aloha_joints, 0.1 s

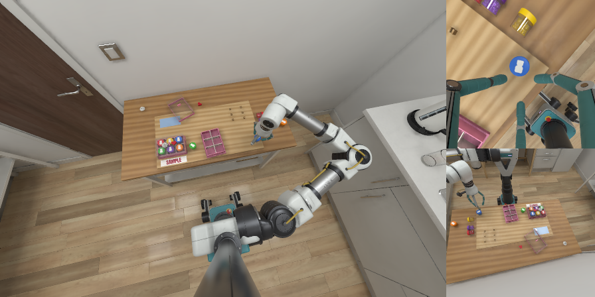R joints 112 71 -89 117 -86 97 40, 465 -290 101, 13 -3 -99, -99 -11 -13, 51, tips 0 -32 200, 28 16 200, -28 16 200. Torso joints 250. Base. Camera 145 -21 897, 35 -7 -93, -21 -98 0
[1.949, 1.232, -1.545, 2.040, -1.505, 1.701, 0.699, 0.29, 0.000, -0.032, 0.200, 0.028, 0.016, 0.200, -0.028, 0.016, 0.200, 0.250, 0.000, 0.000, 0.000]

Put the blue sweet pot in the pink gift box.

[1.944, 1.230, -1.548, 2.028, -1.504, 1.700, 0.690, 0.29, 0.000, -0.032, 0.200, 0.028, 0.016, 0.200, -0.028, 0.016, 0.200, 0.250, 0.000, 0.000, 0.000]
